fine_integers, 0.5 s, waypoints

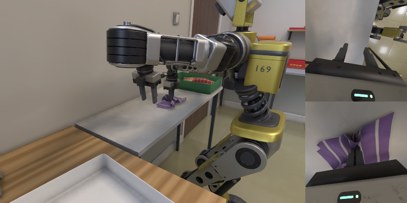R 414 -126 18, 0 0 -100, 1 -100 0, 3. L 312 219 142, 0 -20 -98, -100 1 0, 49. Base. Camera -150 805 413, 57 -75 -35, -79 -61 1
41391,-12595,1760,-31404,-102,-39,329,31226,21922,14248,21108,-21225,2156,4863,0,0,0

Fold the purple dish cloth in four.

41353,-12724,4459,-31460,-294,61,482,31230,21927,14241,21109,-21225,2157,4863,4,-4,0
